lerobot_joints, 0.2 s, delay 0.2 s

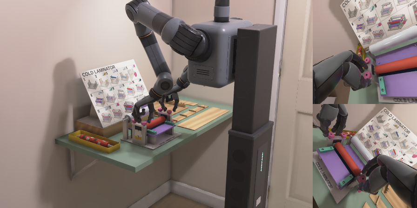R joints 70 72 -124 135 -8 -49 107, 386 -121 131, 0 0 -100, 93 37 0, 30, tips 17 23 124, 26 69 125, 6 70 124, -13 42 58. L joints 116 16 -133 119 -123 58 -19, 388 87 131, 0 0 -100, -93 -38 0, 30, tips 16 -24 124, 26 -71 125, 6 -69 125, -13 -42 58. Torso joints 759. Base. Camera -741 1518 799, 57 -77 -31, -80 -59 0
{"right_j1.pos": 69.5, "right_j2.pos": 71.8, "right_j3.pos": -123.7, "right_j4.pos": 134.5, "right_j5.pos": -8.5, "right_j6.pos": -49.3, "right_j7.pos": 106.8, "right_grip.pos": 31, "right_thumb_x.pos": 16.6, "right_thumb_y.pos": 23.1, "right_thumb_z.pos": 123.6, "right_index_x.pos": 25.5, "right_index_y.pos": 69.0, "right_index_z.pos": 124.6, "right_middle_x.pos": 5.6, "right_middle_y.pos": 70.2, "right_middle_z.pos": 124.3, "right_ring_x.pos": -13.4, "right_ring_y.pos": 41.7, "right_ring_z.pos": 58.4, "left_j1.pos": 115.5, "left_j2.pos": 15.8, "left_j3.pos": -133.2, "left_j4.pos": 118.5, "left_j5.pos": -122.8, "left_j6.pos": 57.5, "left_j7.pos": -19.3, "left_grip.pos": 31, "left_thumb_x.pos": 15.7, "left_thumb_y.pos": -23.8, "left_thumb_z.pos": 123.6, "left_index_x.pos": 25.7, "left_index_y.pos": -70.6, "left_index_z.pos": 125.0, "left_middle_x.pos": 5.6, "left_middle_y.pos": -69.5, "left_middle_z.pos": 124.8, "left_ring_x.pos": -13.4, "left_ring_y.pos": -41.6, "left_ring_z.pos": 58.4, "t1.pos": 759.5, "forward.pos": 0.0, "left.pos": 0.0, "turn_left.pos": 0.0}

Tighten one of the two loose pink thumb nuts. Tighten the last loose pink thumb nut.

{"right_j1.pos": 73.9, "right_j2.pos": 81.0, "right_j3.pos": -124.0, "right_j4.pos": 139.5, "right_j5.pos": -4.1, "right_j6.pos": -45.1, "right_j7.pos": 101.2, "right_grip.pos": 36, "right_thumb_x.pos": 16.6, "right_thumb_y.pos": 21.1, "right_thumb_z.pos": 123.6, "right_index_x.pos": 25.5, "right_index_y.pos": 72.0, "right_index_z.pos": 124.6, "right_middle_x.pos": 5.6, "right_middle_y.pos": 71.3, "right_middle_z.pos": 124.3, "right_ring_x.pos": -13.3, "right_ring_y.pos": 40.1, "right_ring_z.pos": 65.7, "left_j1.pos": 122.2, "left_j2.pos": 22.4, "left_j3.pos": -134.6, "left_j4.pos": 125.9, "left_j5.pos": -122.8, "left_j6.pos": 55.4, "left_j7.pos": -20.9, "left_grip.pos": 36, "left_thumb_x.pos": 16.5, "left_thumb_y.pos": -21.6, "left_thumb_z.pos": 123.6, "left_index_x.pos": 26.3, "left_index_y.pos": -71.4, "left_index_z.pos": 125.0, "left_middle_x.pos": 5.6, "left_middle_y.pos": -73.3, "left_middle_z.pos": 124.9, "left_ring_x.pos": -13.3, "left_ring_y.pos": -40.1, "left_ring_z.pos": 65.7, "t1.pos": 759.5, "forward.pos": 0.0, "left.pos": 0.0, "turn_left.pos": 0.0}
